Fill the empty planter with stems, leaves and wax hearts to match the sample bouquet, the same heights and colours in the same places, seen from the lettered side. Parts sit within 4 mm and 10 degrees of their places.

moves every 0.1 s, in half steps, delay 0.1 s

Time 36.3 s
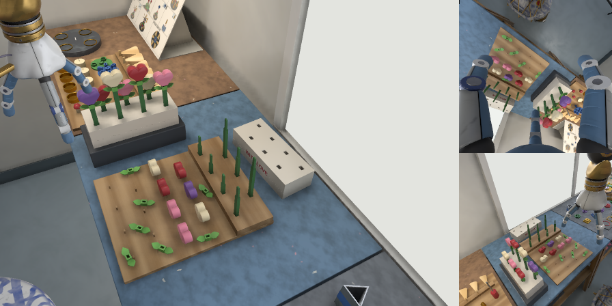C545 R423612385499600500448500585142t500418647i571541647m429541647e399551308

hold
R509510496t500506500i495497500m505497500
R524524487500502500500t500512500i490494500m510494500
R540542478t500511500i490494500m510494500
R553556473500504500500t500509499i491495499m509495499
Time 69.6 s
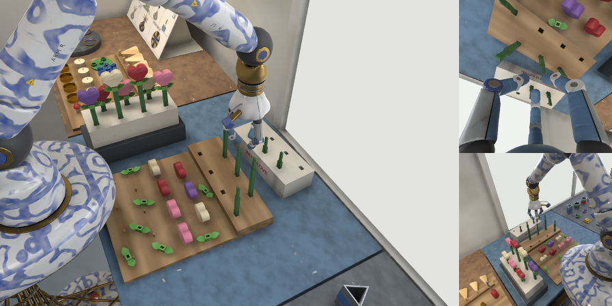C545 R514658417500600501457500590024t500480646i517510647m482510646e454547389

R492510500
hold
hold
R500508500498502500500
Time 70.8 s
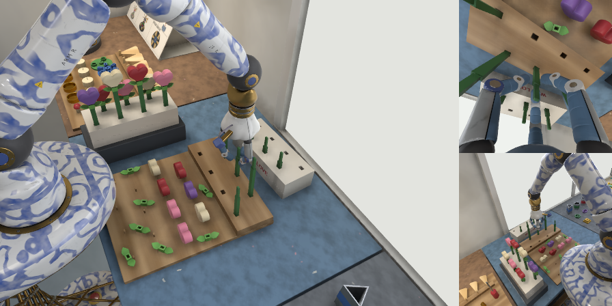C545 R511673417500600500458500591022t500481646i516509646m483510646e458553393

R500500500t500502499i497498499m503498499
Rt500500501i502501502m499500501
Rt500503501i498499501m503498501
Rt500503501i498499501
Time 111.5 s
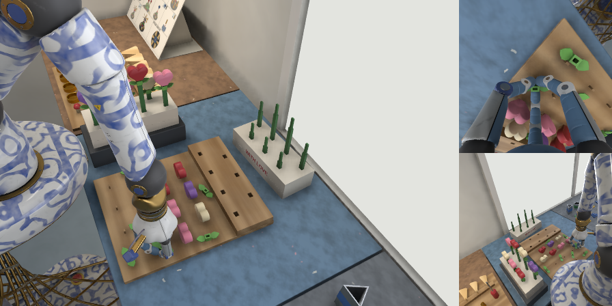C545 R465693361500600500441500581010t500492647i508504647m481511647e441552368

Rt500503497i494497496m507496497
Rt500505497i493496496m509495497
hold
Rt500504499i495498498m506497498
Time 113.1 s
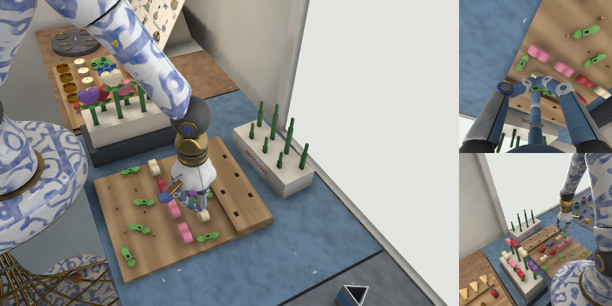C545 R487669379500600499458501591007t500493647i506503647m482511647e435545383

R580468563502520500500e527524535
R584470564500520498500i494497496
R584474564500520498500
R582476564500522498500
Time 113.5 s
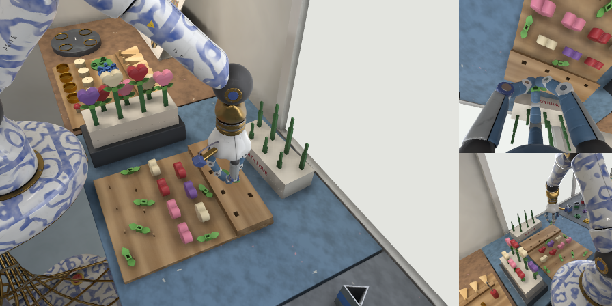C545 R506662393499600500473500596007t500493647i506503647m482511647e441550392

R582482564500522498500
R583488566500520498500
R584498564500520498500
R577510559500518498500
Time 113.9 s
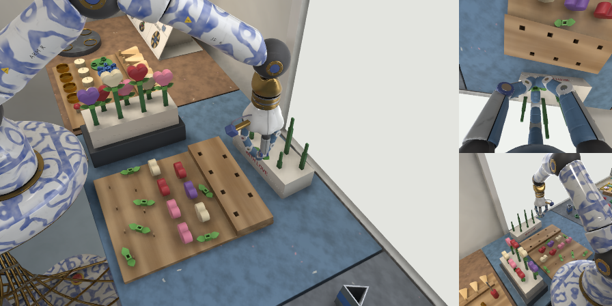C545 R524658408499600499489500599007t500493647i506503646m482511647e451562399

R556524543500512498500
R532530524502506498500
R514520509
hold
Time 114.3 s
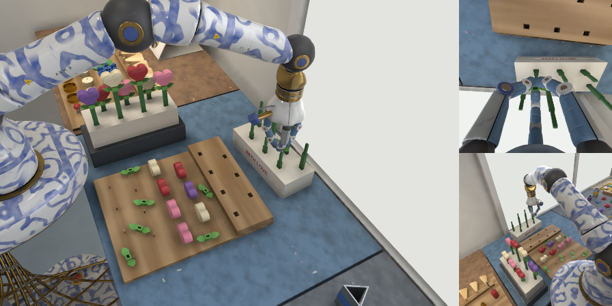C545 R536662418499600500499500600007t500493647i506503646m482511647e459579404

R500500500500500498500
hold
R502500500
R503508503502502502500
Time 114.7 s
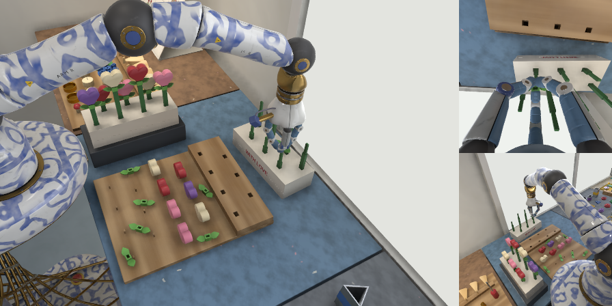C545 R537663418499600500499500600007t500493647i506503646m482511647e460580404

R501518504503506507500
R500520502503504507500
R500518500
R500518500
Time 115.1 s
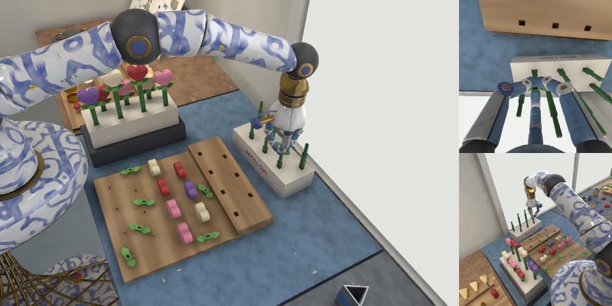C545 R537666419496600501502499600007t500493647i506503646m482511647e462585403

R500522500
R500526500
R500528498
R500524498
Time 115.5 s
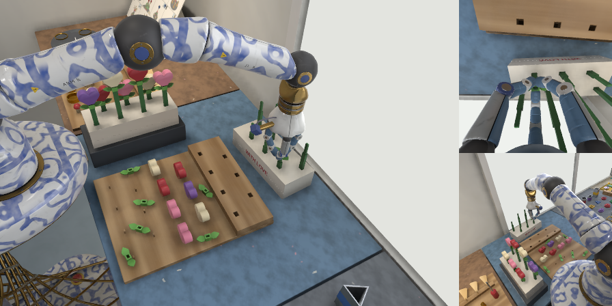C545 R537671419496600502502498600007t500493647i506503646m482511647e462587403

R500520500
hold
R500502500
hold
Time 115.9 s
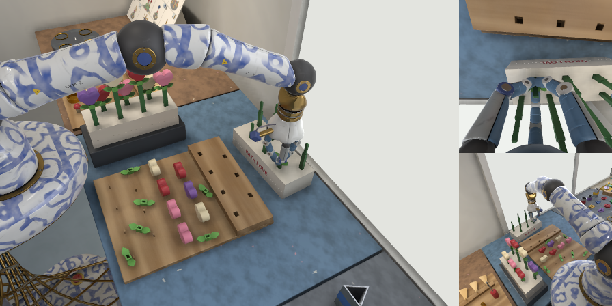C545 R537675419496600502502498600007t500493647i506503646m482511647e463589403

hold
Rt500502499i497498499m504498499
Rt500501500i499500500m501500500
Rt500499500i501501500m499500500
Rt500498500i501501500m498500500
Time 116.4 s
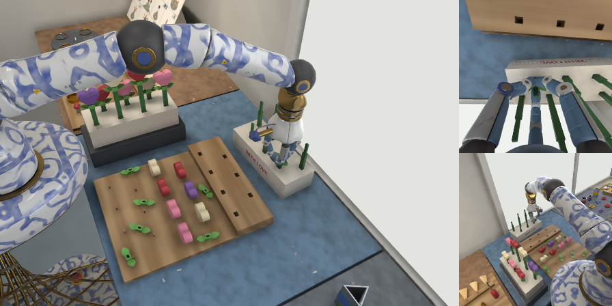C545 R537675418496600502502498600008t500493647i507503647m482511648e463589403

Rt500497499i502501499m498501499
Rt500497500i503502500m498501500
Rt500488500i511507500m494504500
Rt500483500i515510500m490506500
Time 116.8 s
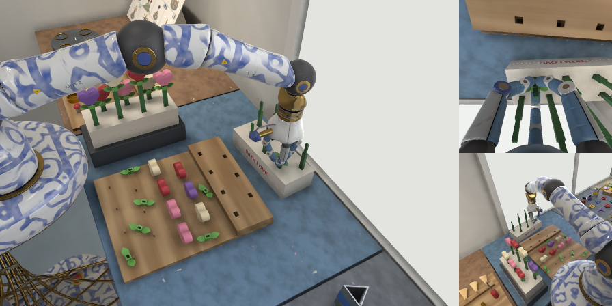C545 R537675418496600502502498600014t500489647i509505646m479512647e463589404

Rt500487500i512507500m493504499
Rm497501499
Ri502501500m501499499
Rm503498500
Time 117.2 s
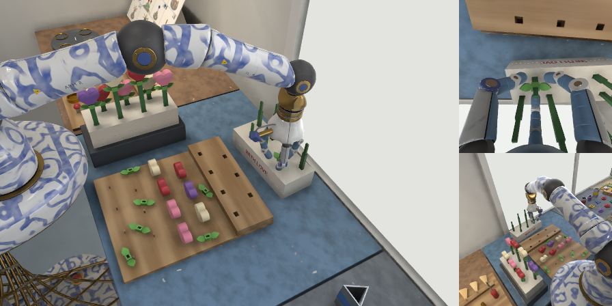C545 R537675418496600502502498600039t500475647i522512646m472516647e463589404

R500488500m504498500
R500470500m504497500
R493448496500502500500m504498500
R484434490500504500500
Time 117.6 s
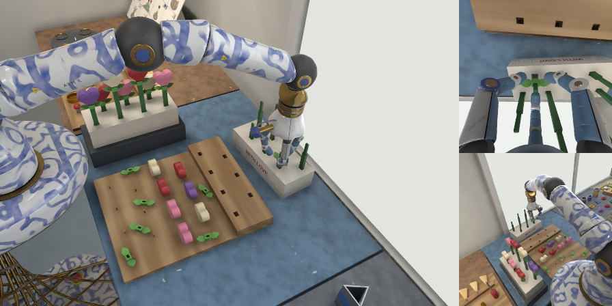C545 R537671418496600502502498600036t500475647i522512646m476514646e463588403

R467430476500510500500
R441442460500518500500
R422462447498524502500e441398491
R413478441498528502500e439410490
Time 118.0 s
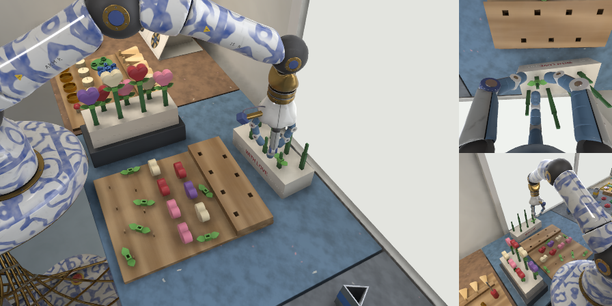C545 R527658412497600502512498599034t500475647i522512646m478513646e455570401

R411490439498530502500
R409500438498528502500
R409508438498528502500
R411512439498528502500
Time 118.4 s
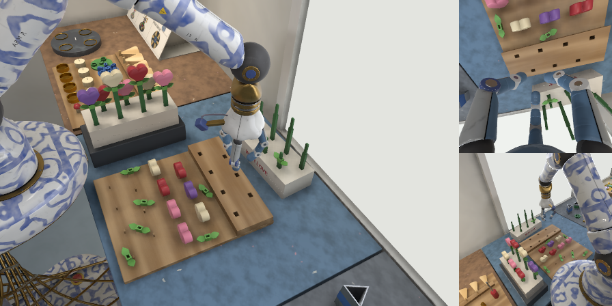C545 R508656398498600501534499594034t500475647i522512646m478513646e442552398

R411516439500528502500
R411520439500528500500
R413524441498526500500
R415528442498526502500
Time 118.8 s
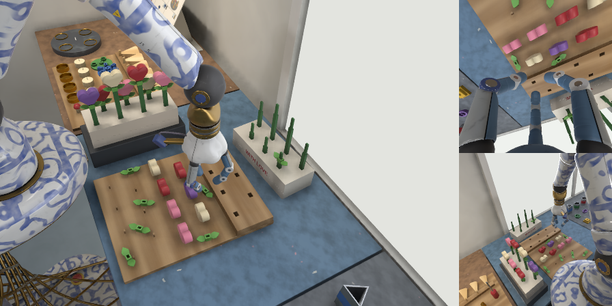C545 R488660385499600502553499585034t500475647i522512646m478513646e431543393

R415530442498526502500
R415532442498526500500
R414536444498526500500
R418542444498524500500
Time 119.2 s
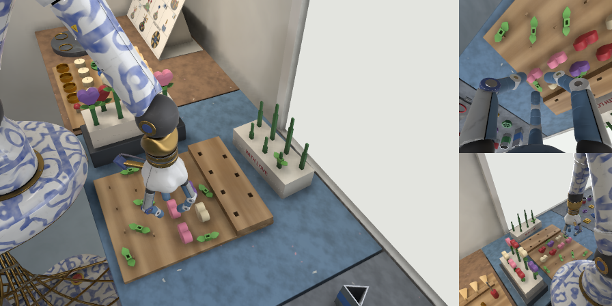C545 R469668372500600501569500572034t500475647i522512646m478513646e425538387

R422548445500524500500
R426554448500522500500
R441554460498518502500
R463550475
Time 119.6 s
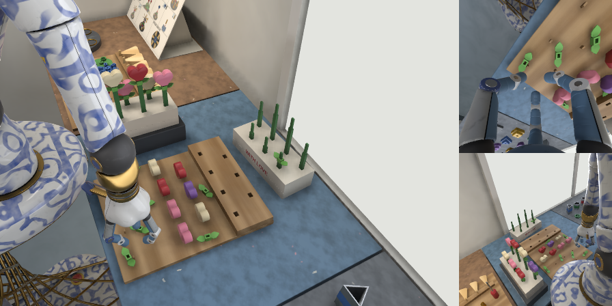C545 R452679360500600500581499559034t500475647i522512646m478513646e427539378

R480536487500502500500
R493516496
hold
R500500502
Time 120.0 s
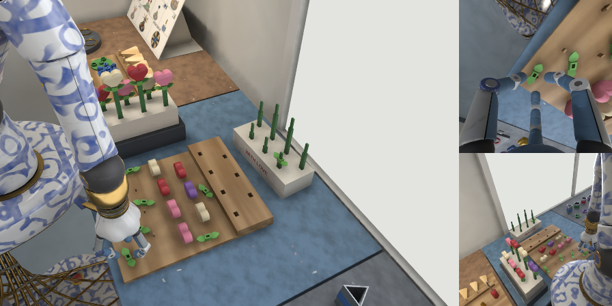C545 R448685358500600500582500557034t500475647i522512646m478513646e431543370

hold
R500504500
R500512500
R502518500500502500500
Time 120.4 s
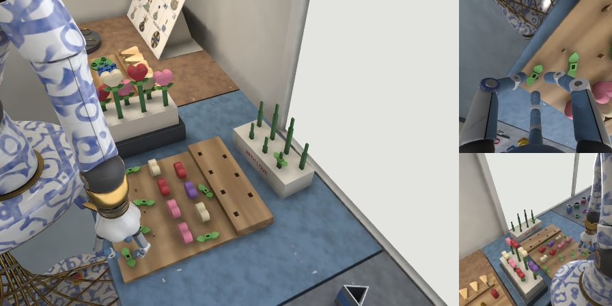C545 R448686358500600500582500557034t500475647i522512646m478513646e432544370

R502524500
R500524500
R500520500
R500514500
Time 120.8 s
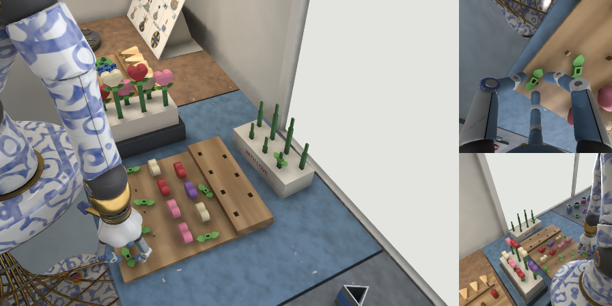C545 R448691358500600500583500556034t500475647i522512646m478513646e436548366

R500508500
R497504497
R489500493
R484498490
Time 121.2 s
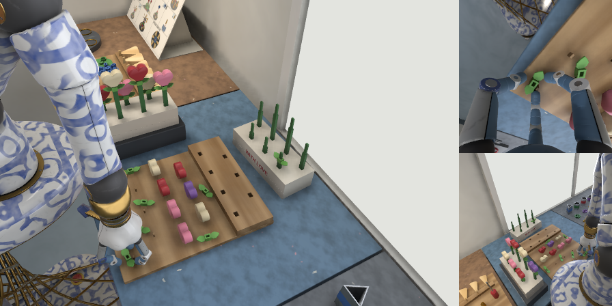C545 R448693358500600500582500557034t500475647i522512646m478513646e437549364

R484500488
R488500491
hold
hold
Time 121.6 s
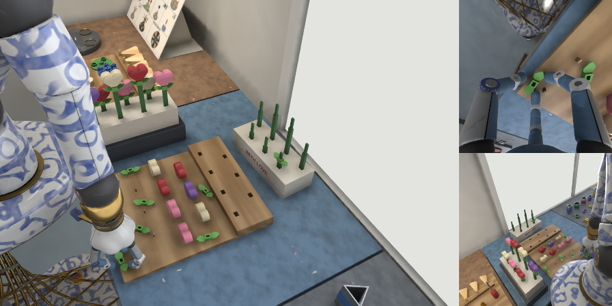C545 R445692356500600500583500557034t500475647i522512646m478513646e435549361

hold
R504500501500504500500t500502500i499500500m501499500
R507500504500506500500t500505498i495498498m505497498
R505500503500504500500t500503500i499499500m501499500
Rt500505500i497498500m503498500
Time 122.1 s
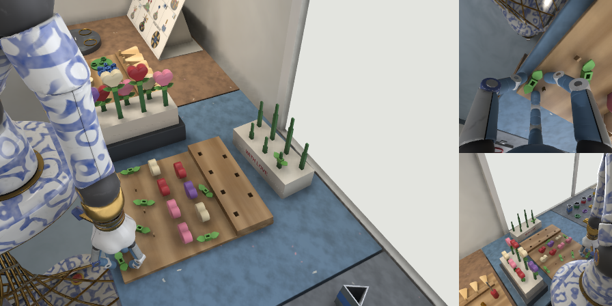C545 R446692356500600500584500555031t500477646i521512646m479512646e436549362

Ri498499501m502499501
Rt500505500i497498501m503498501
Rt500505500i497498500m504498500
Rt500499500i496498500m504497500
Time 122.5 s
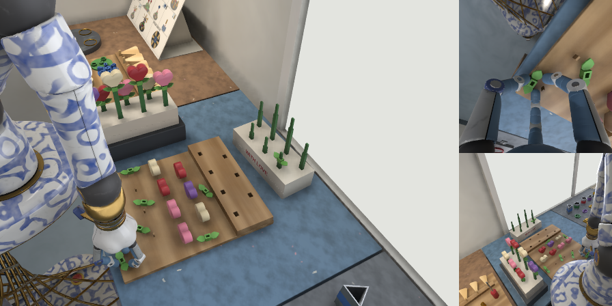C545 R446692356500600500584500554024t500481647i518511646m482511647e436549362

Rt500499500i501500500m505497500
Ri501500500m505496500
Rm505497500
Rm506496499
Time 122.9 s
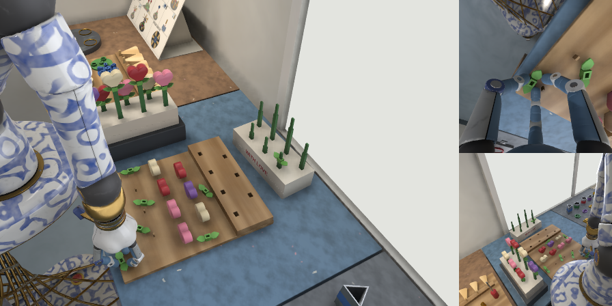C545 R446692356500600500584500554021t500480647i517510647m486508647e436549362

Rm506496499
Rm506496499
Rm505496499
Rt500503499i498499499m502498499
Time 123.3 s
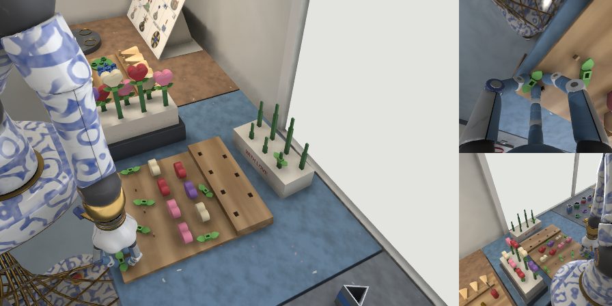C545 R446692356500600500584500554018t500480647i518511647m492505647e436549362

Rt500506497i494496497m505496496
Rt500507497
hold
Rt500505498i499498500m502495498
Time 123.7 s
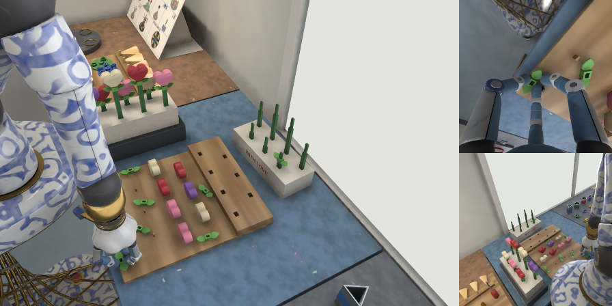C545 R446692356500600500584500554012t500481646i514509645m495505646e436549362

Rt500504499i502501502m500495500
Ri501500501m501496499
R500496500
R502480502i500499499
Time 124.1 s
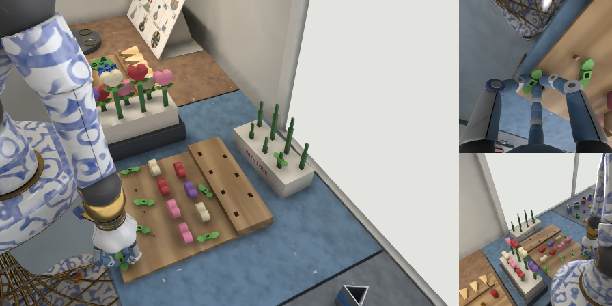C545 R446692356500600500584500554011t500481647i513508645m495506646e436549362

R506462508
R525448524
R548442542500502502500e480468598
R563444555t500505498i500499500m502496498e483478603
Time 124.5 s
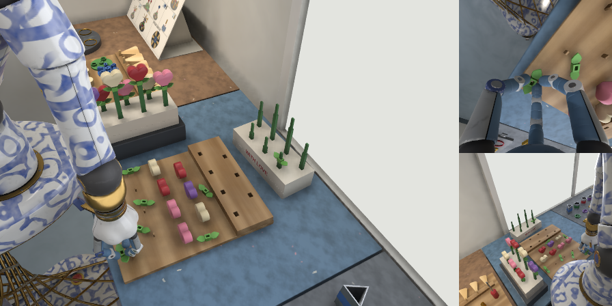C545 R448685358500600500584500554011t500481647i513508644m495506646e431544370

R572450564i499499500m503496498e484488587
R573458566
R575462568500502500500
R577464569
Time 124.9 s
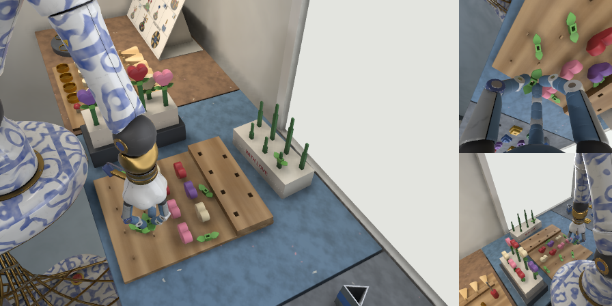C545 R463674372499600500585501553011t500481647i512508645m496506646e428540390

R577468569
R577472569500500498500
R577474569
R576474571500502498500
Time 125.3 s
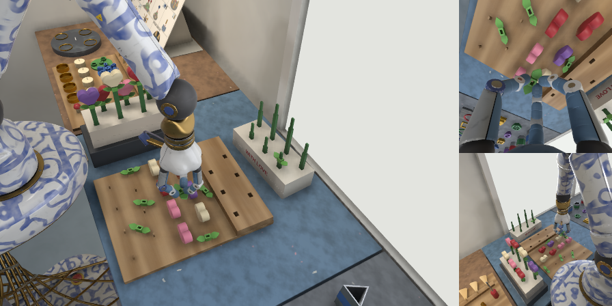C545 R480667387499600499585501552010t500482647i512508645m496506646e429542399

R578476571
R578478571
R578482571
R578484571502502498500e535544537
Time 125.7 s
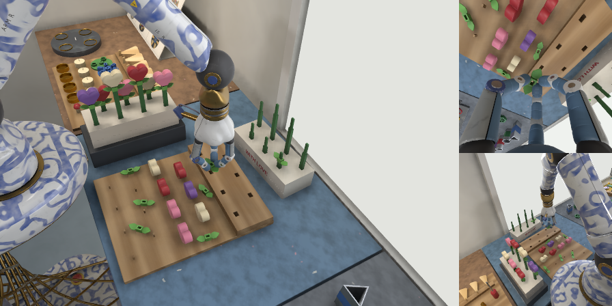C545 R497661403499600499586501552010t500482647i512508645m496506646e434548407

R578486571
R578490571
R580496572500500498500
R579504569500502498500
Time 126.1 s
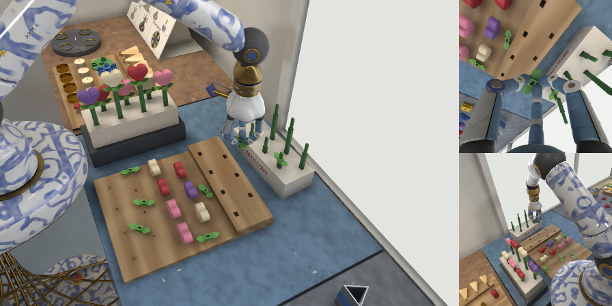C545 R515658419499600500586501551010t500482647i512508645m496506646e442559415

R574512564
R553524547
R533532528
R516522512
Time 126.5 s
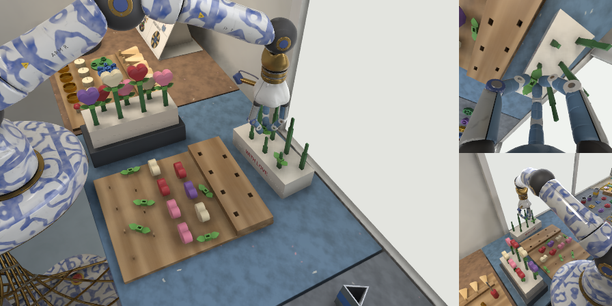C545 R530661433499600499586501550010t500482647i512508645m496506646e453577418

Rm501496498
Rt500504498i501500500
hold
R500502500502500500500
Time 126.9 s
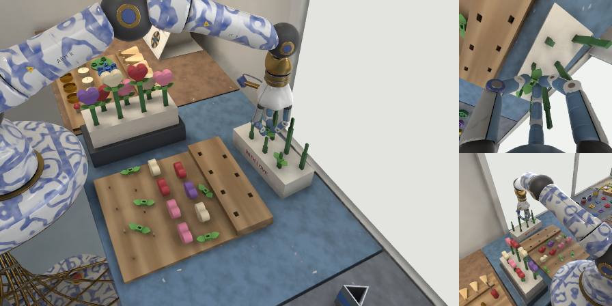C545 R532664434500600500587500550010t500482647i512508645m496506646e455581418

R502508498509500504500m501496499
R503516497515500506500
R501518496511500505500
R500518500
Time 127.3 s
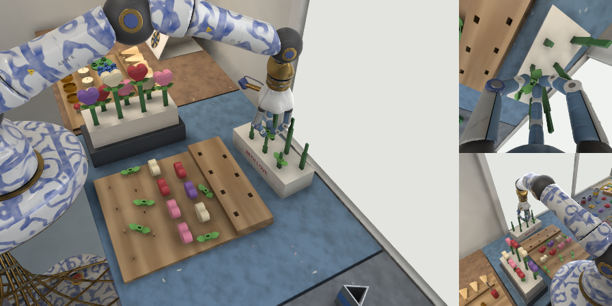C545 R532666434497600506587499550011t500482647i512508644m496506646e456582416

R500520500
R500522500
R500524500
R500526500
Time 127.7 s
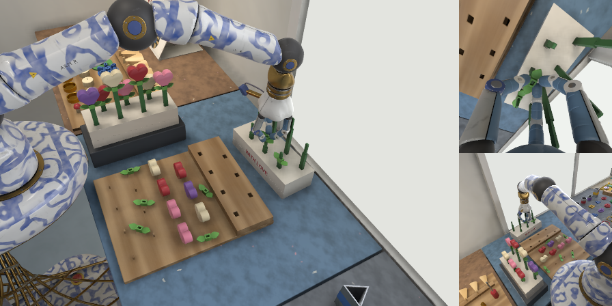C545 R532670434496600508587499550011t500482647i512508644m496506646e457584415

R500524500
R500520500
R500512500
hold
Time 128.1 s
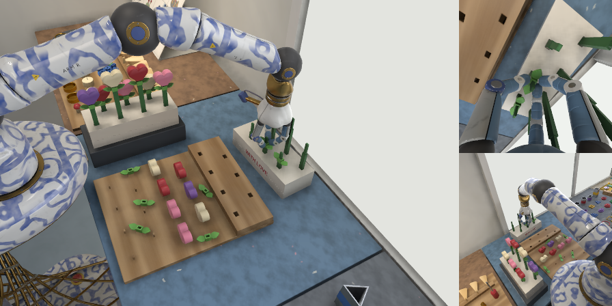C545 R532675434496600508587499550011t500482647i512508644m496506646e458587415

hold
Rt500503499i501500501m499497499
Rt500499499i505502501m492501500
Rt500495500i508504502m485505501
Rt500493500i509504502m483506501
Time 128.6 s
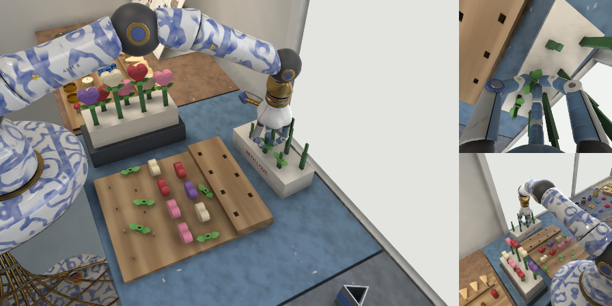C545 R532676434497600508587499550012t500481646i513508645m495506645e458587415

Rt500494501i508504502m484507502
Ri504502501m492504501
Rt500499500m497501500
hold
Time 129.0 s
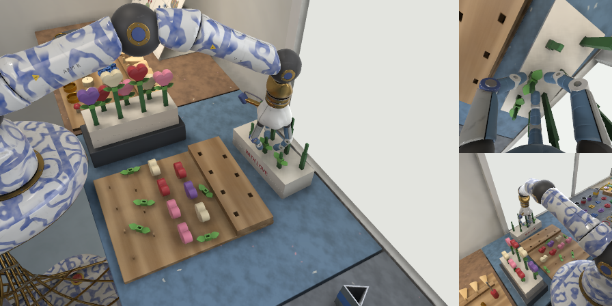C545 R532676434496600508587499550035t500474647i522513647m478513647e458587415

R498490500m501500500
R498474500
R488466497
R469468493498502500500
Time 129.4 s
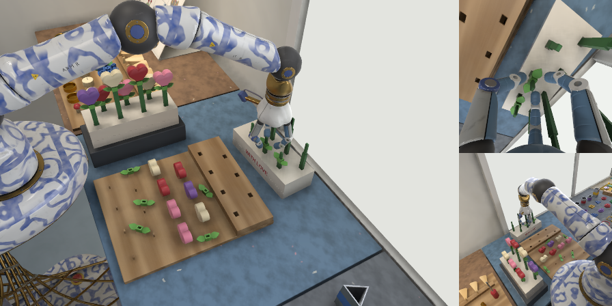C545 R532673434497600508587499550035t500474647i522513647m478513647e458585415

R443472487496502499500t500495500i504502500m496502500
R422478482496504499500
R408484479496504499500e437416514
R403492478496504501500t500499500
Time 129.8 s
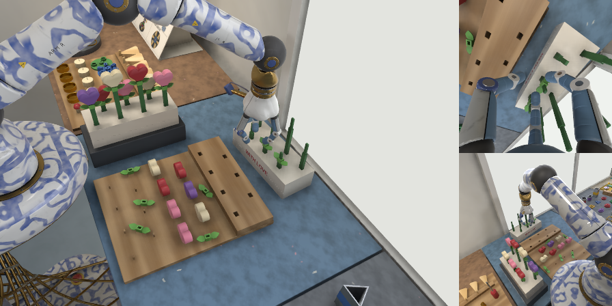C545 R520668432498600506588499548041t500471647i525514647m476514647e449569417

R404500478496504501500
R404506478496504499500
R403512478496504499500
R406520481496504501500
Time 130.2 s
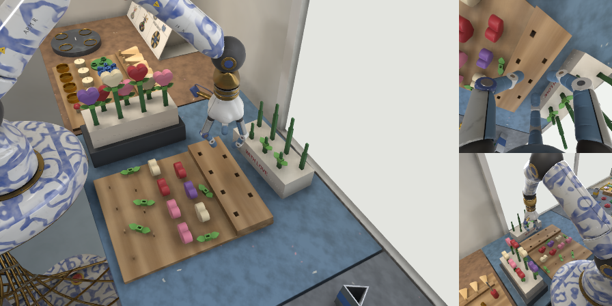C545 R499667426500600504589499546044t500470647i526515647m474515647e436554418

R412530482496504501500
R418540481496504501500
R438546486496504501500
R463546492
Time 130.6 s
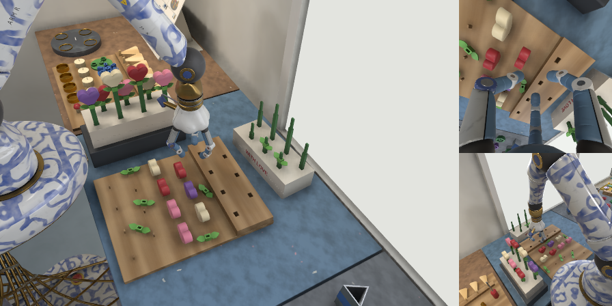C545 R479674422500600501590499543044t500470647i526515647m474515647e428548417

R484534496
hold
hold
R500500500
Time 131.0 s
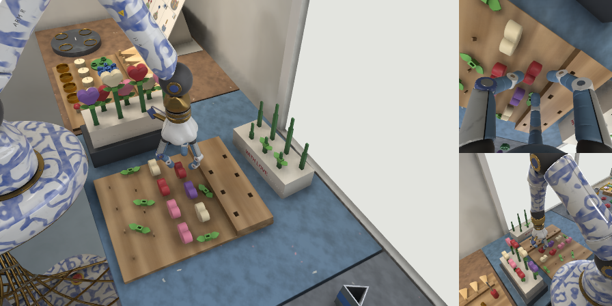C545 R474681421500600500591500542044t500470647i526515647m474515647e430550418

hold
R498504500
R496510499
R496518499
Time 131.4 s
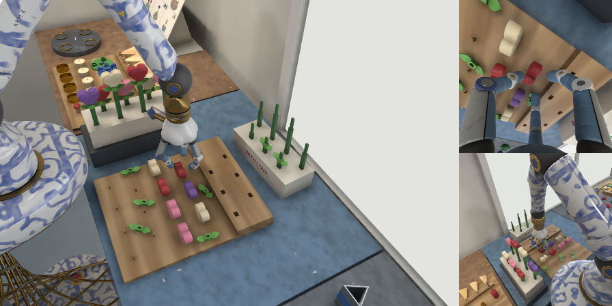C545 R474682421500600500591500542044t500470647i526515647m474515647e430550418

R498526500
R500526500
R500520500
R500512500t500501499i498499499m502499499
